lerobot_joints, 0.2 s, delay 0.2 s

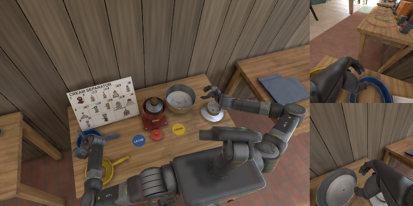R joints 68 62 -90 116 20 -55 133, 519 -230 990, 42 49 -76, 77 -64 0, 44, tips 15 17 124, 24 76 125, 6 76 125, -10 41 66, -21 39 59. L joints 0 52 -9 92 10 -83 157, 392 594 854, 60 24 -76, 59 -77 23, 29, tips 15 -24 125, 24 -69 125, 6 -68 125, -10 -40 66, -21 -39 59. Torso joints 382. Base. Camera -133 263 2040, 52 -14 -84, -23 -97 1
{"right_j1.pos": 68.4, "right_j2.pos": 61.6, "right_j3.pos": -89.9, "right_j4.pos": 115.8, "right_j5.pos": 19.5, "right_j6.pos": -55.4, "right_j7.pos": 132.9, "right_grip.pos": 46, "right_thumb_x.pos": 14.7, "right_thumb_y.pos": 17.3, "right_thumb_z.pos": 124.2, "right_index_x.pos": 23.8, "right_index_y.pos": 76.0, "right_index_z.pos": 125.2, "right_middle_x.pos": 6.4, "right_middle_y.pos": 76.3, "right_middle_z.pos": 125.3, "right_ring_x.pos": -9.6, "right_ring_y.pos": 40.6, "right_ring_z.pos": 65.7, "right_little_x.pos": -20.9, "right_little_y.pos": 38.9, "right_little_z.pos": 59.5, "left_j1.pos": 0.0, "left_j2.pos": 52.5, "left_j3.pos": -9.3, "left_j4.pos": 92.2, "left_j5.pos": 9.9, "left_j6.pos": -83.3, "left_j7.pos": 157.0, "left_grip.pos": 30, "left_thumb_x.pos": 15.2, "left_thumb_y.pos": -24.4, "left_thumb_z.pos": 124.6, "left_index_x.pos": 23.8, "left_index_y.pos": -68.7, "left_index_z.pos": 125.1, "left_middle_x.pos": 6.0, "left_middle_y.pos": -68.4, "left_middle_z.pos": 124.8, "left_ring_x.pos": -9.7, "left_ring_y.pos": -40.2, "left_ring_z.pos": 66.2, "left_little_x.pos": -21.5, "left_little_y.pos": -39.2, "left_little_z.pos": 59.2, "t1.pos": 382.2, "forward.pos": 0.0, "left.pos": 0.0, "turn_left.pos": 0.0}

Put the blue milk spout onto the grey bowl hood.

{"right_j1.pos": 68.3, "right_j2.pos": 61.6, "right_j3.pos": -89.9, "right_j4.pos": 115.8, "right_j5.pos": 19.5, "right_j6.pos": -55.4, "right_j7.pos": 132.9, "right_grip.pos": 46, "right_thumb_x.pos": 14.6, "right_thumb_y.pos": 17.0, "right_thumb_z.pos": 124.4, "right_index_x.pos": 24.3, "right_index_y.pos": 75.4, "right_index_z.pos": 125.2, "right_middle_x.pos": 6.4, "right_middle_y.pos": 76.3, "right_middle_z.pos": 125.3, "right_ring_x.pos": -9.7, "right_ring_y.pos": 40.4, "right_ring_z.pos": 65.4, "right_little_x.pos": -20.6, "right_little_y.pos": 38.9, "right_little_z.pos": 59.5, "left_j1.pos": -0.2, "left_j2.pos": 46.3, "left_j3.pos": -5.0, "left_j4.pos": 86.7, "left_j5.pos": 4.4, "left_j6.pos": -80.3, "left_j7.pos": 153.7, "left_grip.pos": 30, "left_thumb_x.pos": 15.4, "left_thumb_y.pos": -24.4, "left_thumb_z.pos": 123.9, "left_index_x.pos": 23.8, "left_index_y.pos": -68.8, "left_index_z.pos": 125.1, "left_middle_x.pos": 6.0, "left_middle_y.pos": -68.5, "left_middle_z.pos": 124.9, "left_ring_x.pos": -9.7, "left_ring_y.pos": -40.2, "left_ring_z.pos": 66.3, "left_little_x.pos": -21.3, "left_little_y.pos": -39.2, "left_little_z.pos": 59.1, "t1.pos": 382.6, "forward.pos": 0.0, "left.pos": 0.1, "turn_left.pos": 0.0}
